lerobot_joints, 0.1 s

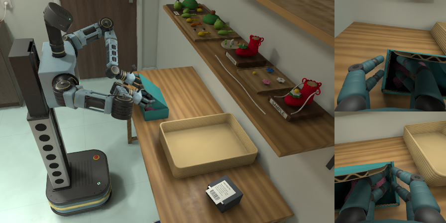R joints 92 37 -114 128 -164 85 24, 509 -98 134, 86 -3 -50, -7 -99 -7, 0, tips 19 -6 131, 19 8 131, -19 7 132, -19 -6 131. L joints 108 28 -129 129 -156 81 38, 504 99 136, 86 3 -50, 8 -99 7, 25, tips 19 21 131, 19 -21 131, -19 -21 131, -19 20 131. Torso joints 647. Base. Camera 211 -1249 1070, 25 72 -64, 96 -28 7
{"right_j1.pos": 91.7, "right_j2.pos": 36.5, "right_j3.pos": -114.2, "right_j4.pos": 128.0, "right_j5.pos": -163.6, "right_j6.pos": 84.8, "right_j7.pos": 23.8, "right_grip.pos": 0, "right_thumb_x.pos": 18.6, "right_thumb_y.pos": -6.1, "right_thumb_z.pos": 131.3, "right_index_x.pos": 18.6, "right_index_y.pos": 7.6, "right_index_z.pos": 130.7, "right_middle_x.pos": -18.6, "right_middle_y.pos": 7.3, "right_middle_z.pos": 131.7, "right_ring_x.pos": -18.6, "right_ring_y.pos": -6.4, "right_ring_z.pos": 131.1, "left_j1.pos": 108.1, "left_j2.pos": 28.2, "left_j3.pos": -129.1, "left_j4.pos": 129.1, "left_j5.pos": -156.4, "left_j6.pos": 80.9, "left_j7.pos": 38.2, "left_grip.pos": 22, "left_thumb_x.pos": 18.6, "left_thumb_y.pos": 20.8, "left_thumb_z.pos": 131.0, "left_index_x.pos": 18.6, "left_index_y.pos": -20.5, "left_index_z.pos": 131.1, "left_middle_x.pos": -18.6, "left_middle_y.pos": -21.1, "left_middle_z.pos": 131.5, "left_ring_x.pos": -18.6, "left_ring_y.pos": 20.1, "left_ring_z.pos": 131.2, "t1.pos": 647.4, "forward.pos": 0.0, "left.pos": 0.0, "turn_left.pos": 0.0}

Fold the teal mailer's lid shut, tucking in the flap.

{"right_j1.pos": 91.7, "right_j2.pos": 36.5, "right_j3.pos": -114.2, "right_j4.pos": 127.9, "right_j5.pos": -163.5, "right_j6.pos": 84.8, "right_j7.pos": 23.8, "right_grip.pos": 0, "right_thumb_x.pos": 18.6, "right_thumb_y.pos": 5.8, "right_thumb_z.pos": 125.5, "right_index_x.pos": 18.6, "right_index_y.pos": -7.2, "right_index_z.pos": 123.8, "right_middle_x.pos": -18.6, "right_middle_y.pos": -11.2, "right_middle_z.pos": 122.7, "right_ring_x.pos": -18.6, "right_ring_y.pos": 10.4, "right_ring_z.pos": 122.4, "left_j1.pos": 112.5, "left_j2.pos": 33.5, "left_j3.pos": -128.9, "left_j4.pos": 135.4, "left_j5.pos": -152.6, "left_j6.pos": 79.3, "left_j7.pos": 34.4, "left_grip.pos": 22, "left_thumb_x.pos": 18.6, "left_thumb_y.pos": 20.7, "left_thumb_z.pos": 131.0, "left_index_x.pos": 18.6, "left_index_y.pos": -20.4, "left_index_z.pos": 131.2, "left_middle_x.pos": -18.6, "left_middle_y.pos": -20.9, "left_middle_z.pos": 131.5, "left_ring_x.pos": -18.6, "left_ring_y.pos": 19.9, "left_ring_z.pos": 130.6, "t1.pos": 647.4, "forward.pos": 0.0, "left.pos": 0.0, "turn_left.pos": 0.0}
